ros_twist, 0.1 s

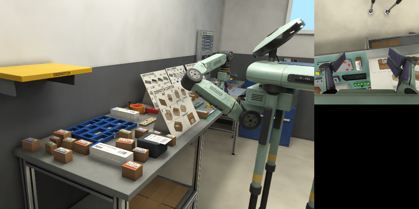R 471 -214 210, 0 0 -100, -1 100 0, 108. Base. Camera -138 1303 553, 58 -77 -26, -80 -61 4

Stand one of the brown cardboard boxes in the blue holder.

twist: {linear: {x: 0.111, y: -0.071, z: -0.036}, angular: {x: -0.06, y: 0.06, z: 0.60}}
gripper: {position: 0.068}
cmd_vel: {linear: {x: 0.000, y: 0.000}, angular: {z: 0.00}}
